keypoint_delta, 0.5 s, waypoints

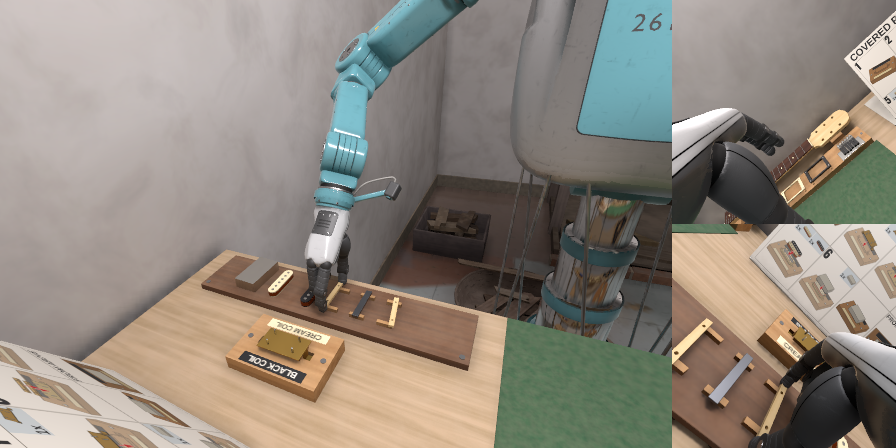R -32 384 466, 0 100 0, -44 0 -90, 39, tips 15 8 125, 15 80 125, 6 44 70. L 295 -4 180, 0 100 0, 45 0 90, 96, tips 15 12 123, 21 -106 124, 4 -106 125. Base. Camera 414, -3 48 87, 100 7 0

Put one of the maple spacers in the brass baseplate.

R494462491499499482500499516t500512499i500489499m500500494 L500500500 B500500500
